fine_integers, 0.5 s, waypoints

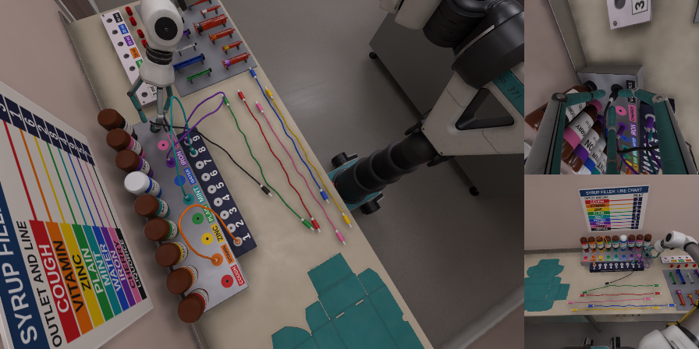R 710 -459 92, 49 22 -84, -73 62 -27, 30, tips 0 -21 199, 18 11 200, -20 12 200. Base. Camera 624 -16 784, -18 -20 -96, -88 48 7
71025,-45869,9170,-11638,22966,-408,3037,0,-2067,19923,1776,1065,19965,-1977,1248,19951,0,0,0

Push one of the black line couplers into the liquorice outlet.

66739,-47557,13282,-11544,23026,-363,3012,0,-2049,19906,1740,1072,19955,-2094,1140,19947,-14,1,1
